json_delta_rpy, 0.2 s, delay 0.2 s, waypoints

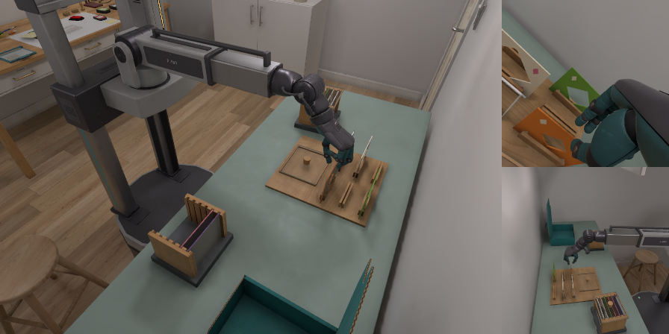R 822 -51 135, 1 -12 -99, 100 0 1, 16, tips 15 32 122, 23 64 123, 6 63 123, -8 32 78, -19 32 71. Base. Camera 946 -758 747, -37 63 -69, 87 50 0

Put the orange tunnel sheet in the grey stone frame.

{"arm": {"position": {"x": 2.9, "y": -0.5, "z": -5.9}, "grip": 0.16, "thumb": {"thumb_x": 0.2, "thumb_y": 0.7, "thumb_z": -0.7}, "index": {"index_x": 0.0, "index_y": -0.1, "index_z": 0.3}, "middle": {"middle_x": 0.0, "middle_y": 0.3, "middle_z": 0.0}, "ring": {"ring_x": 0.1, "ring_y": -0.3, "ring_z": -0.8}, "little": {"little_x": 1.0, "little_y": -1.2, "little_z": -1.2}}, "base": {"forward": 0.2, "left": -0.1, "turn_left": -0.1}}
